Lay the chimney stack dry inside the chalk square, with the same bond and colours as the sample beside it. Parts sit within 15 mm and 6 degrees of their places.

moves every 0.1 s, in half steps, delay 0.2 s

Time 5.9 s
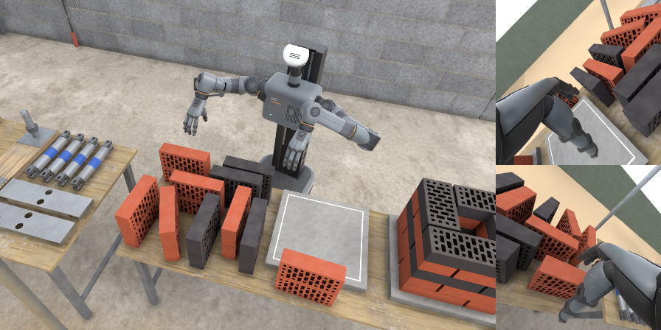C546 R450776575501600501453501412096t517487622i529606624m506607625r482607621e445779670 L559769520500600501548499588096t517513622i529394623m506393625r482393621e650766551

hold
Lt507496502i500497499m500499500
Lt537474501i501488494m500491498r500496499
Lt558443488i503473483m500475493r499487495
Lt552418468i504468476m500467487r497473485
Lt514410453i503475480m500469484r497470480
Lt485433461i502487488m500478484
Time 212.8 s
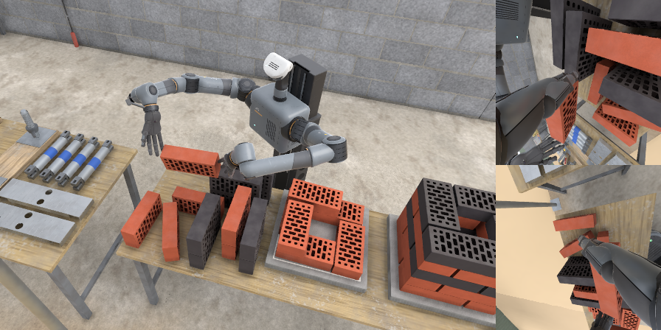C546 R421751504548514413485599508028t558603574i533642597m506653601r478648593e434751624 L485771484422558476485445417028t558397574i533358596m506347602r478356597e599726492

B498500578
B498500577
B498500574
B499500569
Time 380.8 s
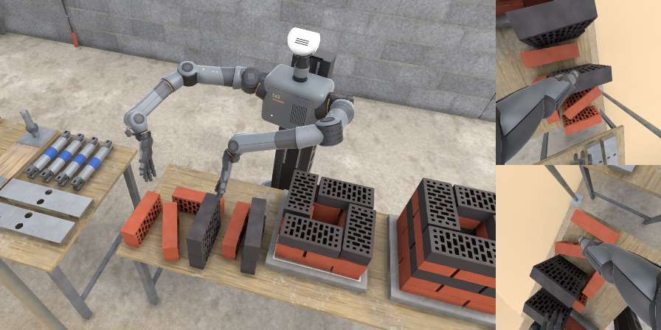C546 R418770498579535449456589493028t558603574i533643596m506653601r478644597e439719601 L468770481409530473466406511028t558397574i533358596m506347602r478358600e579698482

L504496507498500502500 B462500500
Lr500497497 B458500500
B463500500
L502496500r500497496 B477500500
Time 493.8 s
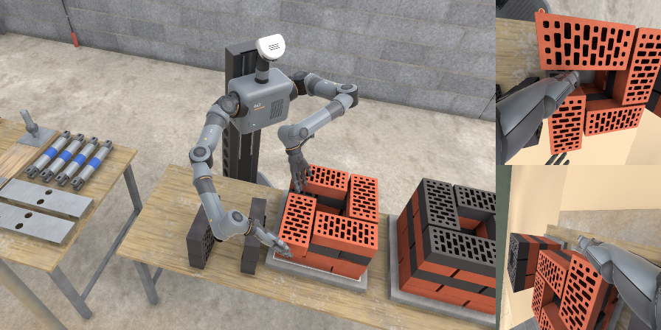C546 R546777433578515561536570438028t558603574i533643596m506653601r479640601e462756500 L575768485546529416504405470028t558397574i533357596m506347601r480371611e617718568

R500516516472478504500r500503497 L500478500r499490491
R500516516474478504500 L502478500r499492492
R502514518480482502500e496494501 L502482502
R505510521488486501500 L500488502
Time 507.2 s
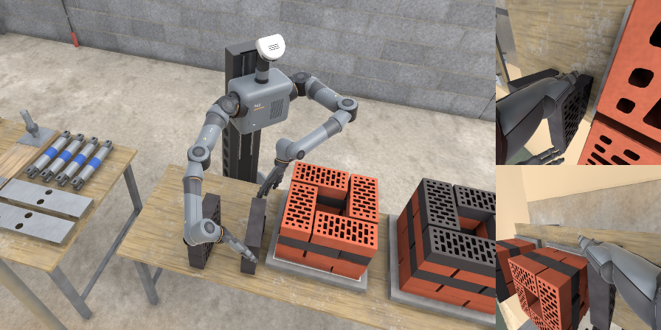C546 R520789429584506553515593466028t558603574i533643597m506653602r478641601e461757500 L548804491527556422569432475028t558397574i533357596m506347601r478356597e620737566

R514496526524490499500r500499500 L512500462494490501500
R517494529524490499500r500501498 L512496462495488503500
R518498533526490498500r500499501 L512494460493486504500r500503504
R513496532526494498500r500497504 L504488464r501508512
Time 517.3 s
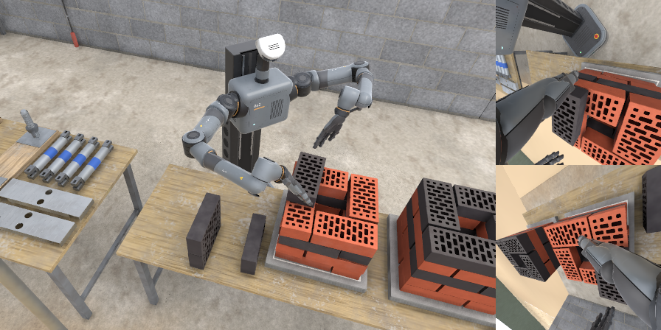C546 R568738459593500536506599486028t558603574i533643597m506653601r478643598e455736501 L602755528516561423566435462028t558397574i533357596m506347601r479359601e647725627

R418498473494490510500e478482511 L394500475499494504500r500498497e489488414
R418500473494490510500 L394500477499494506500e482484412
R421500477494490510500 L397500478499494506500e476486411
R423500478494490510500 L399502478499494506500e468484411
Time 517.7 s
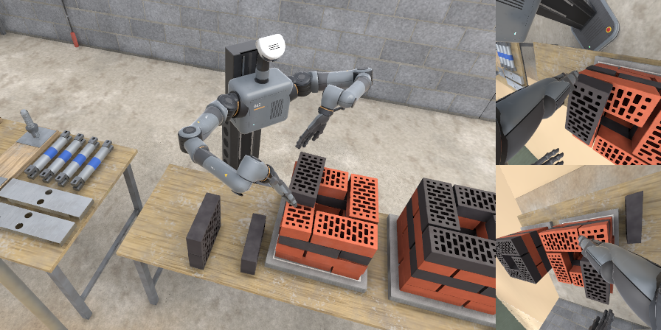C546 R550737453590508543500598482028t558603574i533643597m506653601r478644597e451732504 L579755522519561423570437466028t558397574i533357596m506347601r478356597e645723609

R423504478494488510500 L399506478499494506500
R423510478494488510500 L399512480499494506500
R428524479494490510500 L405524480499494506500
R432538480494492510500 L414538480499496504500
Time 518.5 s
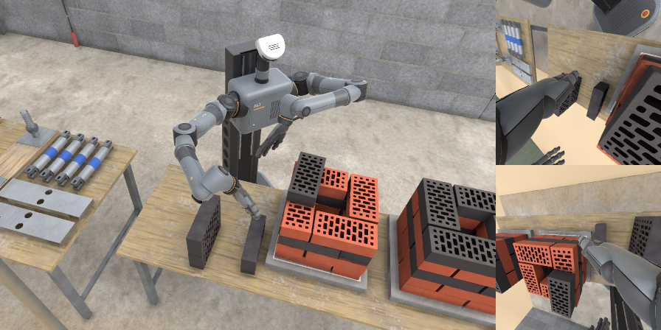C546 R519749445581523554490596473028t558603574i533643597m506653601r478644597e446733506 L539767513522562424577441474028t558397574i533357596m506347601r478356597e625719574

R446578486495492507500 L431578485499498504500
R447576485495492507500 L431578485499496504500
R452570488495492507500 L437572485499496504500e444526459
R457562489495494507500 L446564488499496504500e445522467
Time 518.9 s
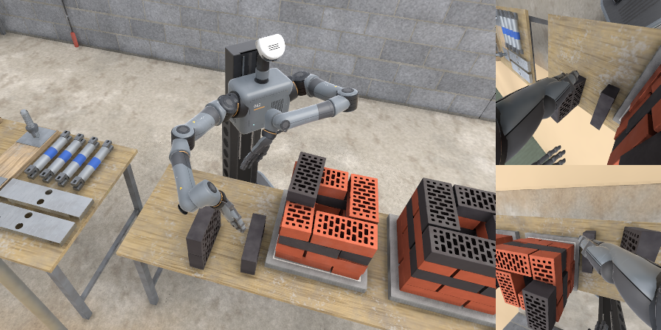C546 R506767442576529558487594469028t558603574i533643597m506653601r478644597e444737507 L524784510523562425579444477028t558397574i533357596m506347601r478356597e612725562

R466550493497496505500 L457550491
R474534495498496502500 L468536493
R487518499498498502500 L485518497500500502500
hold
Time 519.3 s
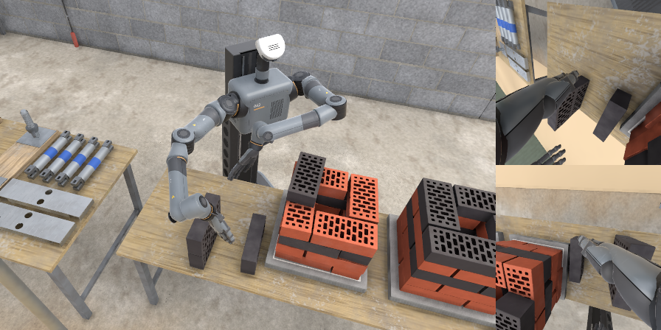C546 R498778440573533560486593467028t558603574i533643597m506653601r478644597e444740507 L513796508523562425581445479028t558397574i533357596m506347601r478356597e602729557

L502500502
hold
B501500498
B507500489
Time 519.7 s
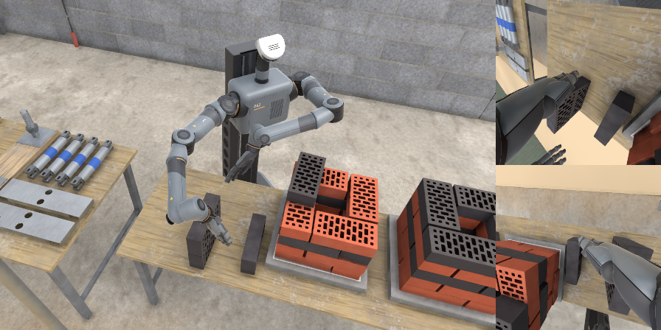C546 R497779440573534560485593466028t558603574i533643597m506653601r478644597e444740507 L513796508523562425581445479028t558397574i533357596m506347601r478356597e602730556

B518500471
R499502496 L499500496 B529499453
R496506493 B536498443
B536498444
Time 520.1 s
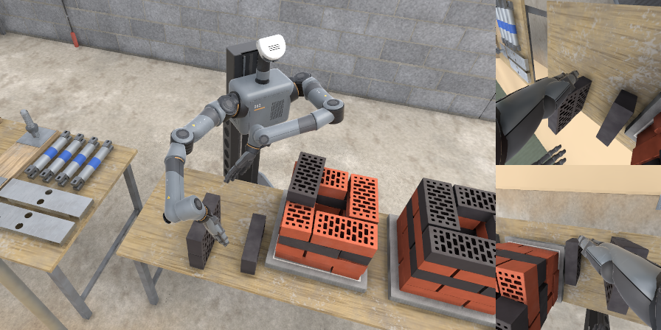C546 R491778438576534556483593467028t558603574i533643597m506653601r478644597e439740506 L510796504519562424580445475028t558397574i533357596m506347601r478356597e600730544

B530499455
B519499472
hold
R506494507 L504498507
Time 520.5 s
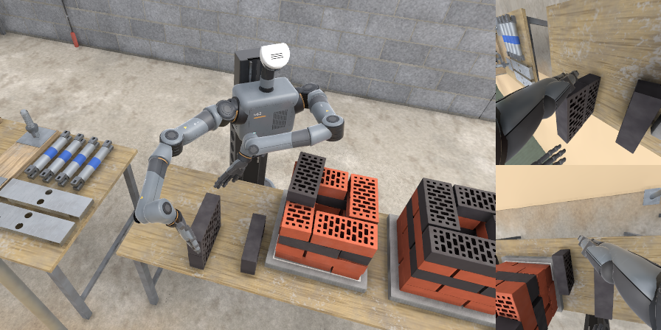C546 R469780430584533544478593470028t558603574i533643597m506653601r478644597e430740507 L498797493507563422575445463028t558397574i533357596m506347601r478356597e595730521

L503498505
R502498500
hold
hold
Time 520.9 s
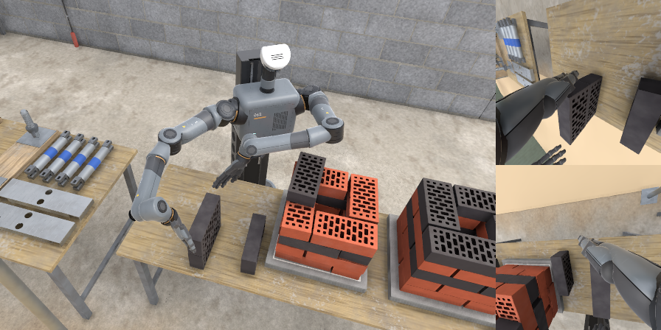C546 R469778431584534543478593470028t558603574i533643597m506653601r478644597e431740507 L498796493506562422575445462028t558397574i533357596m506347601r478356597e596730522

hold
hold
hold
hold
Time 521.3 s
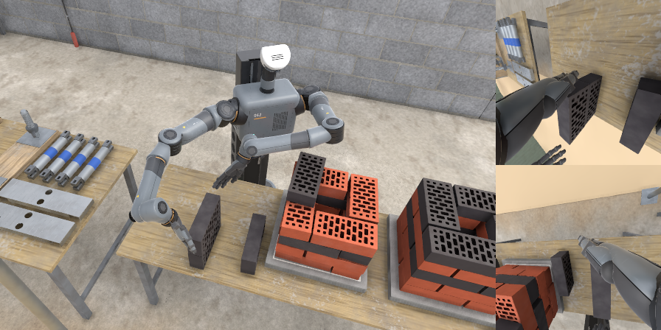C546 R469779430584534543478593470028t558603574i533643597m506653601r478644597e431740507 L498796493506562422575445462028t558397574i533357596m506347601r478356597e596730522

R500510500 L500510500
R500520502 L498522502
R501532504 L499536504
R501540504500498500500 L499546504500498500500
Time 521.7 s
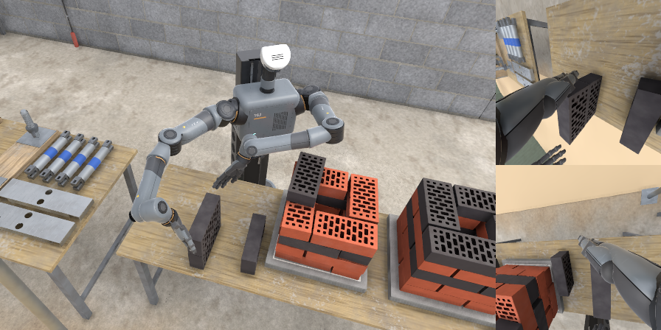C546 R469780430584534543478593470028t558603574i533643597m506653601r478644597e430741507 L498798493506562422575445462028t558397574i533357596m506347601r478356597e595731521

R501542504 L497548505
R499540506502500500500 L498544500500498500500
R505528511506500499500 L500532492498496500500
R509516514512500497500 L503520479498494500500
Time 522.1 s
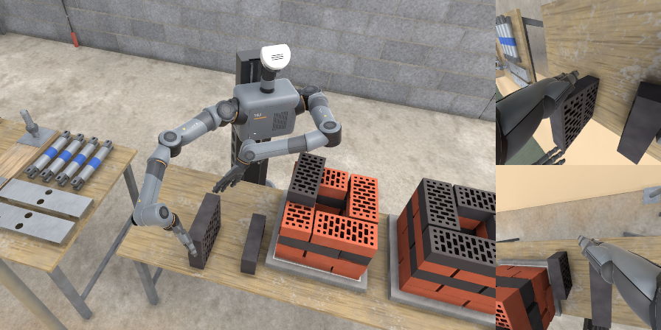C546 R469790431583533544479593471028t558603574i533643597m506653601r478644597e430744507 L498809494508562422575445463028t558397574i533357596m506347601r478356597e593736521

R515504519520498496500 L507510466498490502500
R517500523526498496500 L508504455497486503500e494498499
R520498524528500496500r500497504 L509500457496488501500e494498499
R517500529528502496500r501493510 L508496453494486501500r500503505e494500499
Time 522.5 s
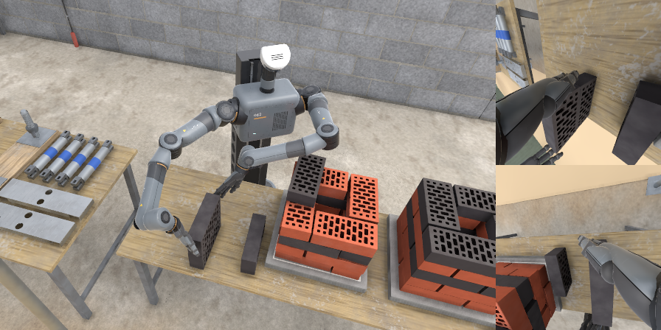C546 R471791434584527548481596479028t558603574i533643597m506653601r478648591e432746505 L499812489511562422577446468028t558397574i533357596m506347601r478353593e592737521

R512502526524504497500r501489517 L505492458495482503500r501507511
R511498522r502485522 L504486464497480505500r501510516
R511490520520510498500r502483525 L503476469497478507500m500500501r502513520
R510482518r502481526 L504468470496476509500m500501502r502515522
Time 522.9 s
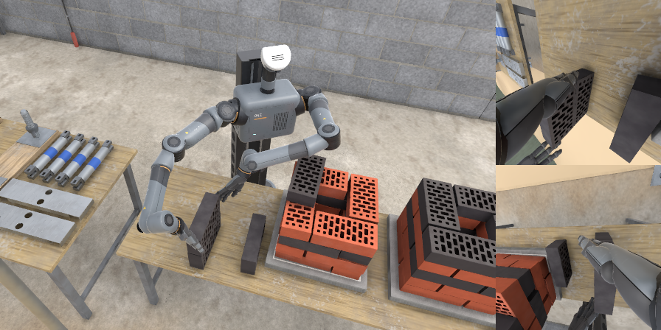C546 R474789436582524553482597484029t558603574i533643597m506654601r477656578e434747504 L500812486510561421576445466029t558397574i533357596m506346599r477343577e594737521

R514478517520514498500r503479529 L506464472496474511500r502517524
R517478519r503477531 L508466472499474513500m500503504r502519527
R519482520520512500500r503474533 L508474474r503521528
R517488519r503472534 L508482472497472513500m500503503r503522528
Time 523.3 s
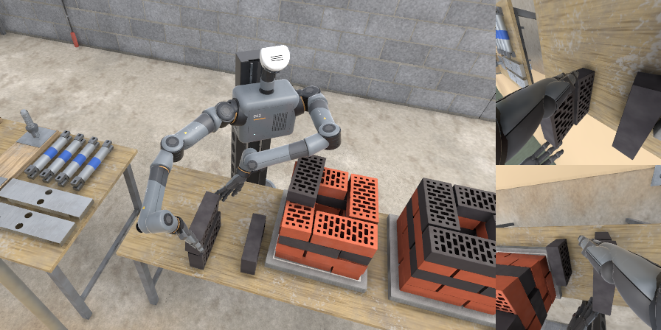C546 R473787436582523552483597484029t558603574i533643597m506654600r477657577e433746505 L500809485508561421575445464029t558397574i533357596m506346600r477344579e595736521

Rm500499501r503470534 L506484470m500501502r503523529
R513494520r504468535 Lm500501501r503525529
Rm500499501r504466536 Lm500501501r503526530
Rr504465536 Lm500501500r503527530
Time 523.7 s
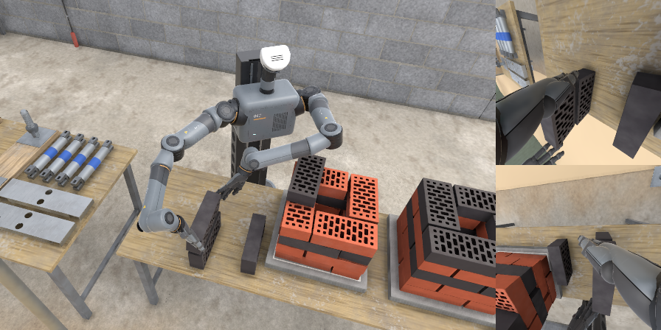C546 R474787435581524553483597483028t558603574i533643597m506653601r477655580e434745504 L501808485507561421575445464028t558397574i533357596m506347602r477346582e596736521

Rr504463537 Lm500500499r503529531
R511492522r504461537 L505484468m500499499r503529530
Rm500500499 Lr503530530
R512492524 L503484467r504531529
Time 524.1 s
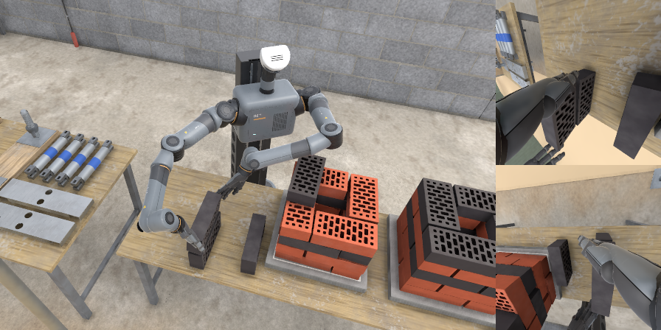C546 R474787435581525553482597482028t558603574i533643597m506652602r477655581e434745504 L501808486506561421575445463028t558397574i533357596m506348602r477348587e596736521

hold
Rm500501500r504463536 Lr504531528
Rr504461537
R516490525r504463536 L506478464r503531527
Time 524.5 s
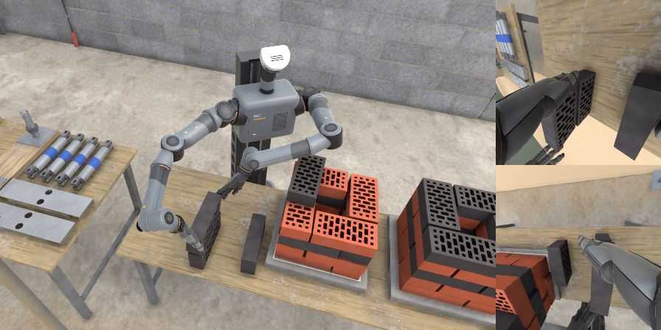C546 R474786435581525553482597481028t558603574i533643597m506653601r477654582e433745504 L500809486506562422575445463028t558397574i533357596m506347602r478351590e596736521

R517474523526518496500r504461537 L511462465496470511500
R521456522r504463536 L516444464496472509500
R527436521526522496500r504461537 L524424462493474506500r504532526
R531422520524524497500r504463536 L532408460493476504500
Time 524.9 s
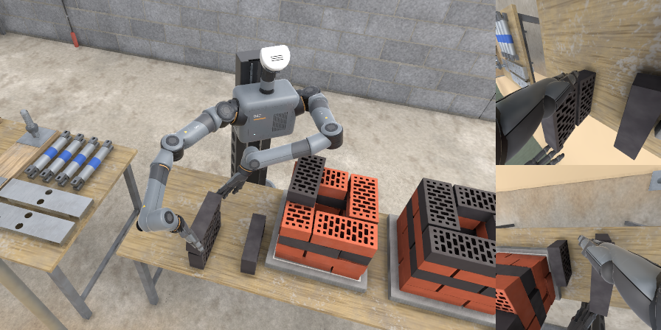C546 R474784435582525552482597482029t558603574i533643597m506653601r477654582e433744504 L501806486506562422574445462028t558397574i533357596m506347602r478352592e598734522

R535412521524526497500r504461537 L540394458493480504500r503532525
R539406520525528494500r504463536e487468513 L547386455492482502500e533450517
R541402519525530494500r504461537 L547384455490484502500e531446520
R541402519525530494500r504463536 L547384455488484503500
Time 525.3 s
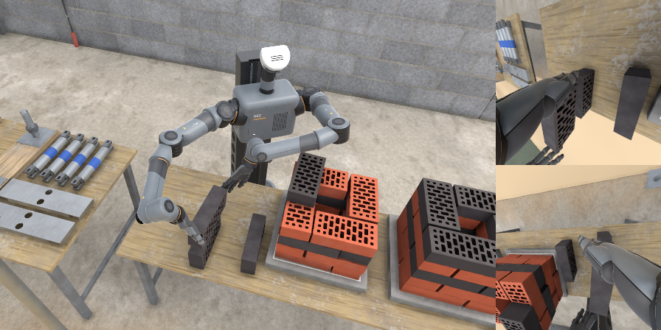C546 R477769434585525546480597483029t558603574i533643597m506653601r477654582e432737506 L508789484504562421569441458028t558397574i533357596m506347602r478355595e606727525

R542402521523530493500r504461537 L546386457488484501500
R544400521523530491500r504463536 L544384457488484501500
R544400521523530491500r504461537 L542384460488484503500
R546400521523528491500r504463536 L543386462488484503500
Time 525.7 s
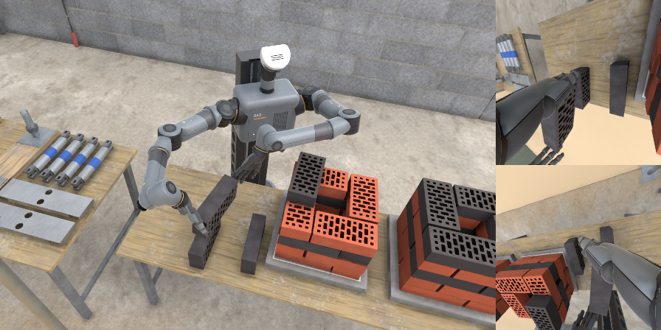C546 R483748432591525534479597486029t558603574i533643597m506653601r477654582e431731507 L519766479500559419558434452028t558397574i533357596m506347602r478355596e613719529

R546400521523528491500r504461536 L543386462486484503500
R548402522522530489500r504463536 L543390464486486503500r503529522
R552414521520534487500r504461536 L547400461484488503500
R556428522520536487500r504463536 L552414460482492502500
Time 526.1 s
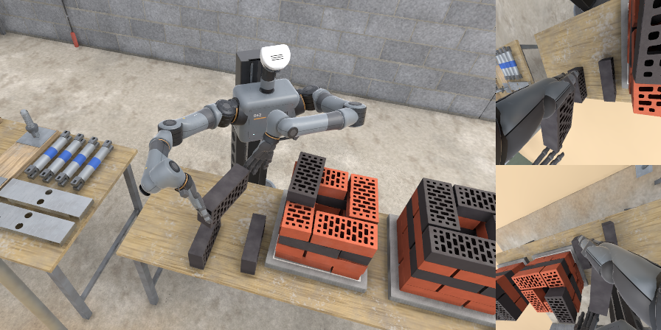C546 R488730432594525523477597489028t558603574i533643597m506653601r477654582e433726507 L529745475496556417547428449028t558397574i533357596m506347602r478355596e617713534

R563446525520538487500r504461536 L560430458480496500500
R569460525519542485500r504463535 L566444457477498499500r503528522
R574474527519546485500r504462536 L570456456475500499500
R576480530519546483500r504463535 L568462456473504500500
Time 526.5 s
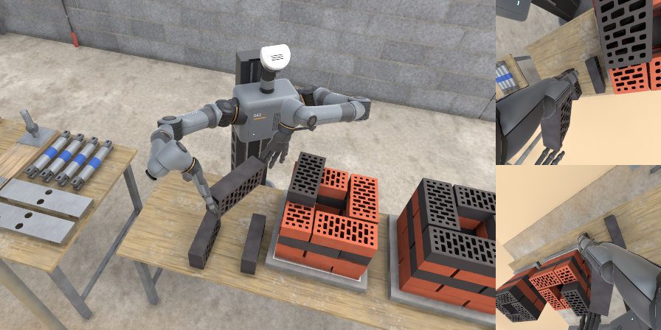C546 R496721432597524504476597493028t558603574i533643597m506653601r477654583e431723509 L543733468487550414530420449028t558397574i533357596m506347602r478355596e624712539

R579480532518546482500 L565462459474506502500
R581480533518546482500 L561464460472506504500
R582482535516548482500 L557464463471506507500
R584482537516548480500 L556464465469508509500
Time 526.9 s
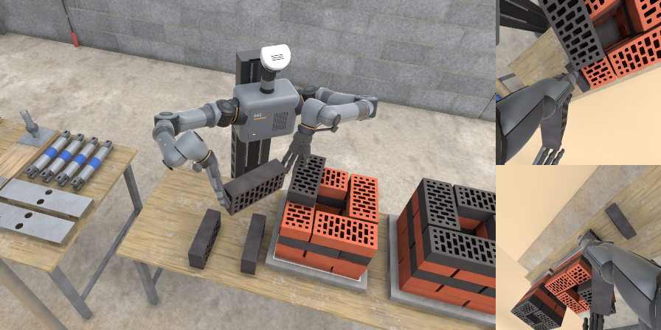C546 R507721434595524480476597500028t558603574i533643597m506653601r477653584e428722514 L560728461474540412511411456028t558397574i533357596m506347602r478354595e633715545

R584482537516546478500 L553464470470510511500
R586482536513546477500 L549464471470510513500
R588480538511548475500e515480493 L549466473471512517500
R588480538511548475500 L546466475469514519500r503530524
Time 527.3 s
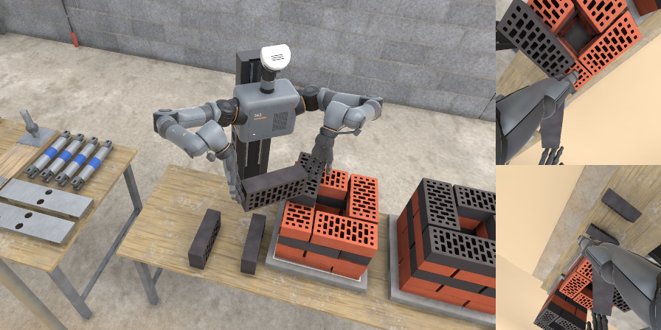C546 R517721436588524459476597505028t558603574i533643597m506653601r477653585e428720515 L574725455460530413498405469028t558397574i533357596m506347602r478354594e641720552

R589480540509546475500 L544466478470514521500
R591480539508546474500 L542466478471514525500r503531524
R592480537506546472500 L542466478473514527500
R592480535506546472500 L541468481474516528500r504532525
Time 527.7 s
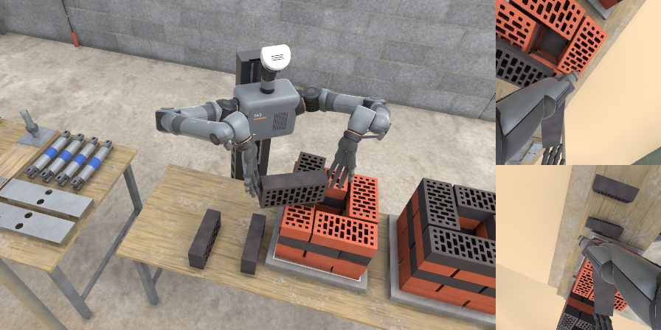C546 R531721442573523436479597511028t558603574i533643597m506653601r477652586e433715511 L592721449441514421490401489028t558397574i533357596m506347602r478353594e647727557

R587480532504544472500 L533470484476516530500
R578480528502542473500 L526472486480514531500
R564480522502536471500 L510472492485510532500
R551480517502530471500 L495472495491506531500
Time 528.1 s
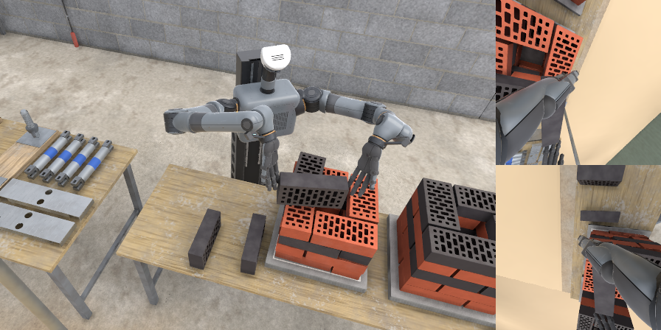C546 R543721447559523423482597515028t558603574i533643597m506653601r477652587e445710504 L605720446428503431492400505028t558397574i533357596m506347602r478353593e648734558

R535478509 L476474501
L464474506
L461476507502496528500
hold
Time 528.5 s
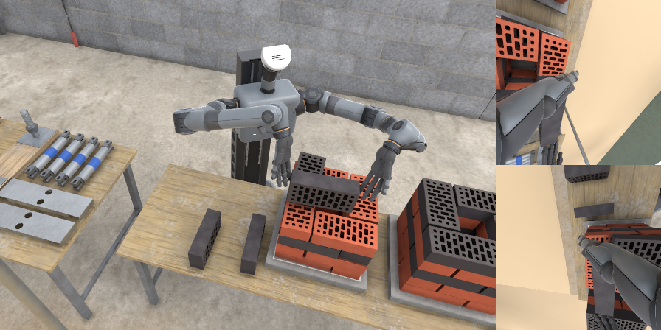C546 R549721449551524418484597518028t558603574i533643597m506653601r477651587e450708502 L611719444423497436494401512028t558397574i533357596m506347602r478353593e648736557

R521480501
hold
hold
R520478500 L463476510
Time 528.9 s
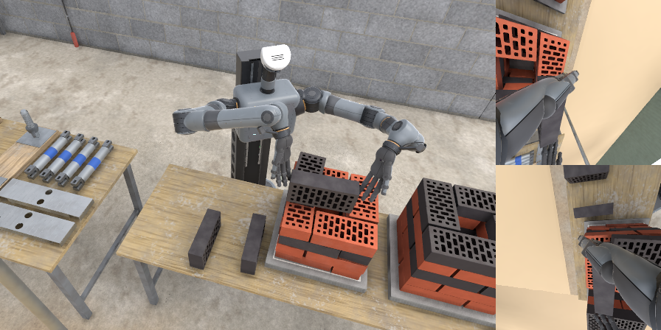C546 R548721449552524418484597518028t558603574i533643597m506653601r477651587e450708502 L611719444423496436494401513028t558397574i533357596m506347602r478353593e648737557

R520482500 L463478508
R523498501 L460494503
R523516501 L458516497
R522536499 L458538495
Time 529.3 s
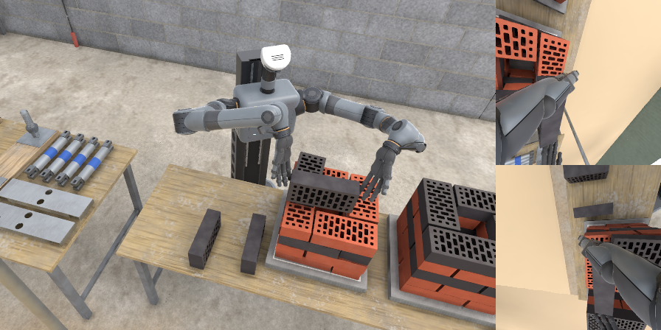C546 R549722449552524418484597518028t558603574i533643597m506653601r477651587e450709502 L611720443423496436494401514028t558397574i533357596m506347602r478353593e648737557

R522550497 L458548497
R520548498 L457548501
R520536498e497510497 L461538507
R518520500494514473500 L463522510
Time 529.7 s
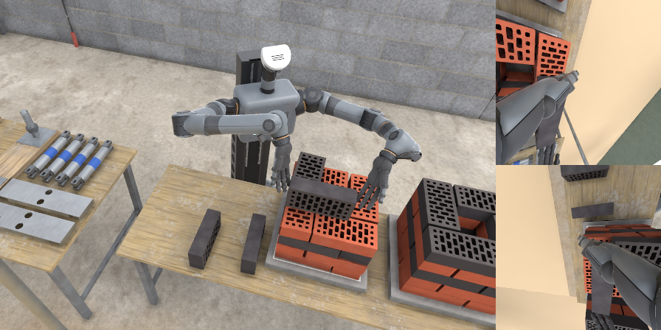C546 R549734450552524418484597519028t558603574i533643597m506653601r477652587e448713501 L611732441423496436494401514028t558397574i533357596m506347602r478353593e649744559

R517506502 L466508512506498527500
R515498505494512475500 L466498512
R513494505 L465492510508496525500
R512494506 L467492507
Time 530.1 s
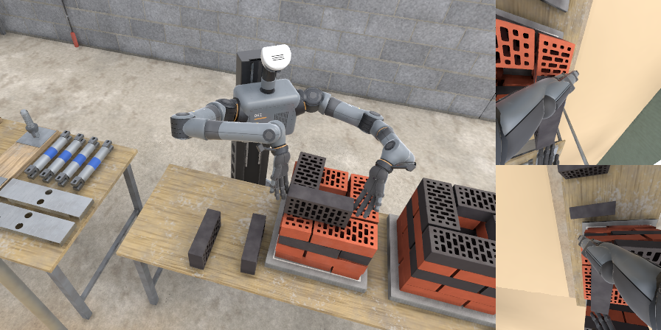C546 R549743450552523418484597518028t558603574i533643597m506653601r477651587e446714501 L611741442423495436494401515028t558397574i533357596m506347602r478353593e650748561

R511492504495512479500 L467490507
R512490497r504466529 L466492505
R512490491r504466528 L465492500
R510488479r504469526 L463490490
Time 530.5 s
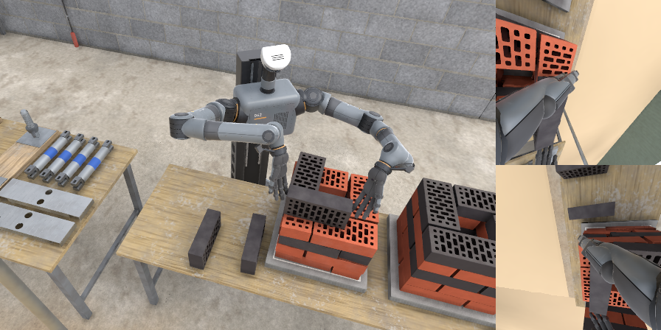C546 R548745452552523418484597517028t558603574i533643597m506653601r478649591e446714502 L611743442424495435494401514028t558397574i533357596m506347602r478356597e650748561

R509486469r504468526 L458488479505500521500
R509486459 L454488467
R508486451 L452488461r503527519
R506488445 L451490456506498525500r503526519
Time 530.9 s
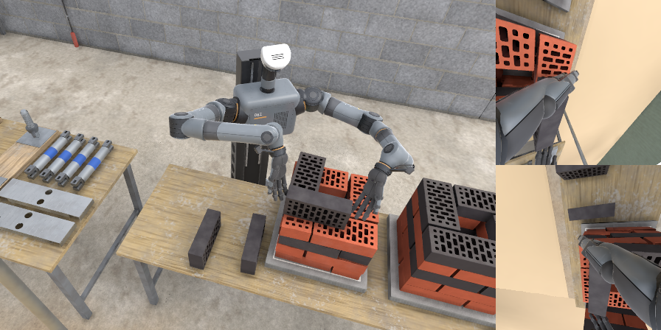C546 R547745450552524418484597519028t558603574i533643597m506653601r478647593e445715502 L610743439423496436494401513028t558397574i533357596m506347602r478358599e647747557

R507492439 L450492452r503525518
R510494436491512477500 L448496450504498526500r503524517
R514496433 L446500451r503523517
R516500435490514476500 L446504451504498528500r503522517
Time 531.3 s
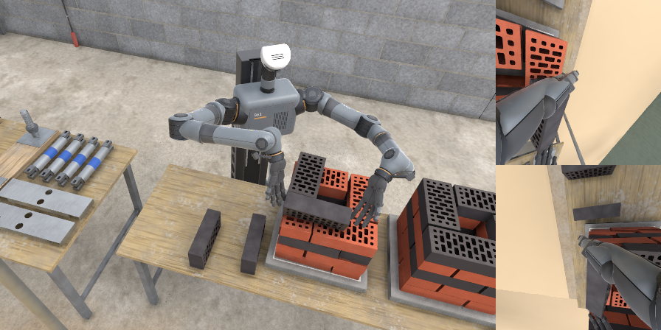C546 R544745440552525418484597520028t558603574i533643597m506653601r478647593e445717501 L608743430424496436494401513028t558397574i533357596m506347602r478359600e641746547

R521502436 L450508452r503522516
R524506443r504469526 L452514458r503521516
R524510452r504466528 L453518465
R525506464490514472500 L454514476r503521517
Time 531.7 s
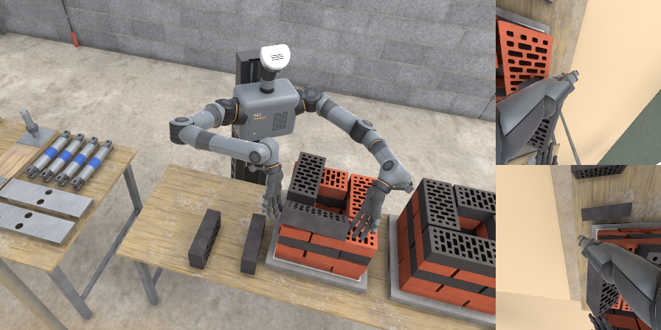C546 R542749428552526419483596520028t558603574i533643597m506653601r478649590e447720499 L604746418424495436494401514028t558397574i533357596m506347602r478357599e633746538

R527500475r504466529 L456508485
R530490487 L458500495
Lr503521517
hold
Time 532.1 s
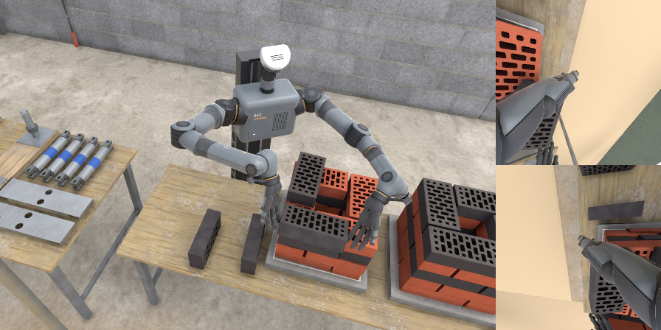C546 R541754422553525419483597519028t558603574i533643597m506653601r477650590e447722498 L603752412424495435494401515028t558397574i533357596m506347602r478356598e628747535

L461488507
hold
R531480499
R530482506 L460490515
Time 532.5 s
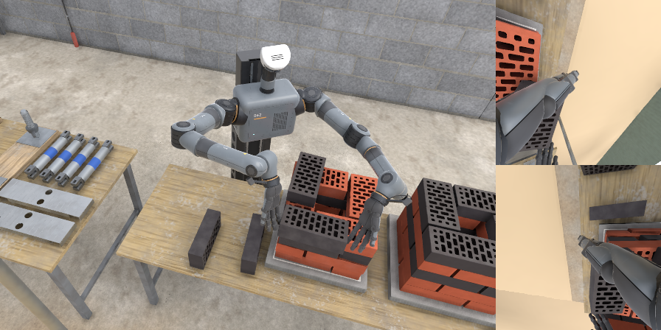C546 R541754422552525419483597518028t558603574i533643597m506653601r477650590e447722498 L603752412424495435494401515028t558397574i533357596m506347602r478356598e628747535

R534482515e502492502 L464490524r503520516
R536484525494512473500e502492502 L469492538510498526500
R538486534r504469526 L474492547
R540490542496510472500r504468526 L475496555510498528500r502518514
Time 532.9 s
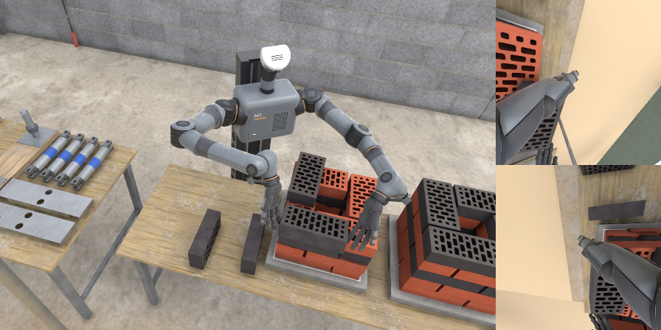C546 R541754424553525419483597518028t558603574i533643597m506653601r478648593e446721499 L604752415425494434493402516028t558397574i533357596m506347602r478358599e632749538

R543492548496510472500r504469523 L477498561512498528500r502516513
R542492548494510473500 L477498561512498528500r502515512
R538490543494508475500 L479496554512498526500
R532494532 L477500542
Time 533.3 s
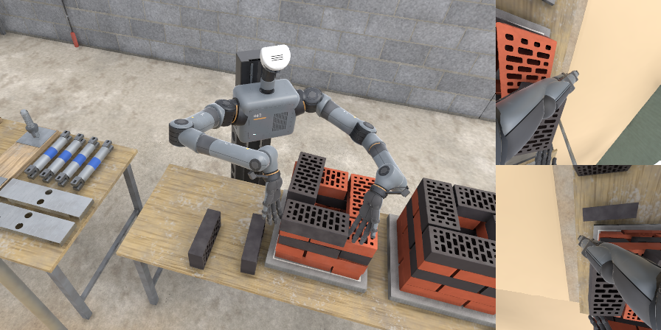C546 R543756433554525420482597517028t558603574i533643597m506653601r478644597e445720500 L607754424426494433493402517028t558397574i533357596m506347602r478358600e641752548

R526498525497510476500r503471521 L474504532512500524500r502515512
R518502516497508478500 L478508521511500520500
R511502512496508482500r503472520 L487508515508500519500r502514512
R503502512497508486500r503474518 L500508510507500515500r502513511
